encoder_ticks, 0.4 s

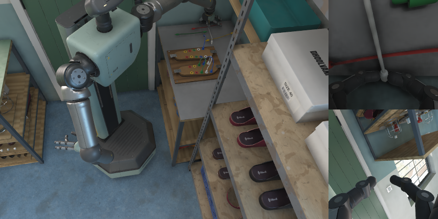R joints 37 29 -137 69 -69 41 -126, -78 -310 654, -99 9 -7, -11 -95 30, 22, tips 0 -21 145, 23 103 129, 0 19 147, -23 103 129. L joints 83 87 -147 42 -33 18 99, 136 947 784, -12 39 -91, -87 -49 -9, 9, tips 0 16 129, 23 -102 129, 0 -12 132, -23 -103 129. Torso joints 722. Base. Camera 750 -612 2089, -28 46 -84, 82 57 4
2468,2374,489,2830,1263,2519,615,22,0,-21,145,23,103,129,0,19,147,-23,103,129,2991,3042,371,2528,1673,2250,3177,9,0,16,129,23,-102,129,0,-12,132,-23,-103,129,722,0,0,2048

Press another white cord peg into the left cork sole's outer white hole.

2468,2374,489,2830,1263,2519,615,22,0,-21,145,23,103,129,0,19,146,-23,103,129,2990,3042,370,2529,1675,2250,3180,0,0,12,127,23,-96,134,0,-6,128,-23,-97,134,722,0,0,2048
